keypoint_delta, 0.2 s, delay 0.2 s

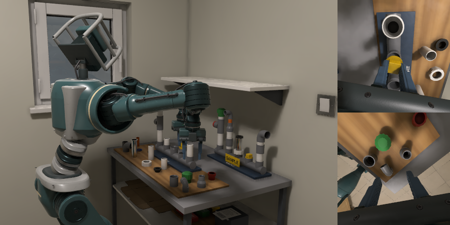R 103 412 1313, 0 100 1, 100 0 -3, 54. L 76 435 1612, 0 100 0, -97 0 -25, 23. Base. Camera 568, 0 17 99, 100 -1 0

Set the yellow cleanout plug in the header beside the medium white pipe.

R500500500 L498507507525499493481499482 B500500500
